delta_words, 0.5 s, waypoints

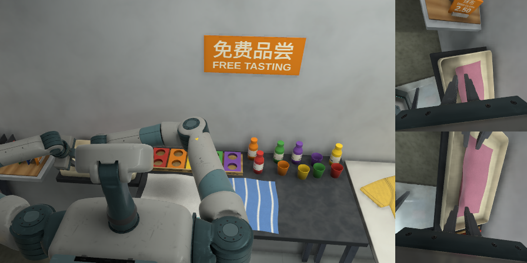R -339 1039 1052, 5 86 50, 7 -50 86, 20. L -521 1038 1069, 5 87 50, 8 -50 86, 20. Base. Camera 1076, -1 63 77, 100 1 0

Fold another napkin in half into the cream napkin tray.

R left 3 up 50 near 26 tipnear 3 open 5 L left 3 up 49 near 25 tipnear 3 open 5
